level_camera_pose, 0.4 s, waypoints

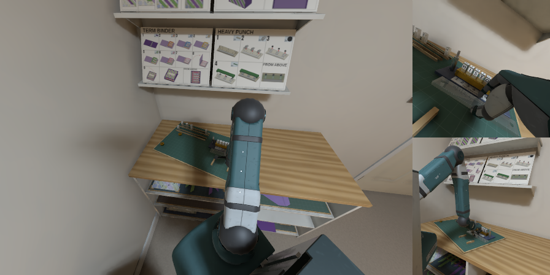R 137 738 613, -14 92 36, 37 -29 88, 13, tips 15 28 125, 15 67 126, 6 44 74. Base. Head -30 43. Camera 770, 0 69 73, 100 0 0
R534685403486592536537471588013t500500500i500500500m500500500 B500500500 E500500

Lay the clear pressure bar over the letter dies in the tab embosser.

R534684403486593535537473589000t501507498i501491498m500500498 B501500500 E501500
